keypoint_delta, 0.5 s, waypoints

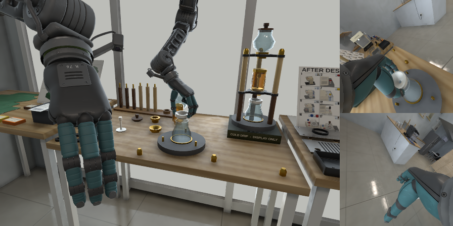R -99 158 251, 0 100 0, 46 0 -89, 96, tips 15 -12 123, 21 106 124, 4 106 125, -13 107 122. L 52 265 799, 2 100 -1, -84 2 54, 51, tips 16 -14 124, 24 -80 125, 6 -80 125, -10 -43 55. Base. Camera 1146, 0 32 95, 100 -1 0

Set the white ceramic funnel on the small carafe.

R500500500 L500509501510500490485502506t501482497i499509499m500509498r500500500 B500500500
